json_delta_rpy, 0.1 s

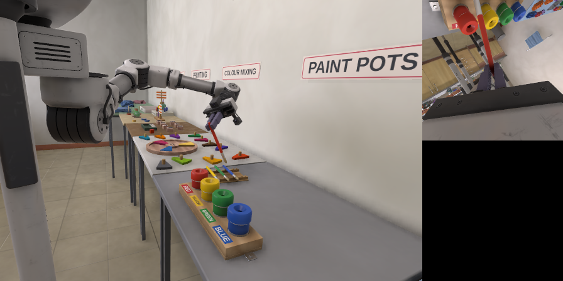R 608 -56 1003, -80 -38 -46, 23 -91 36, 9. Base. Camera 97 -594 1130, 67 70 -23, 73 -68 5

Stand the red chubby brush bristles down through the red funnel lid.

{"arm": {"position": {"x": -7.5, "y": -2.0, "z": 2.9}, "rotation": {"roll": 2.2, "pitch": 3.0, "yaw": 0.0}, "grip": 0.06}}
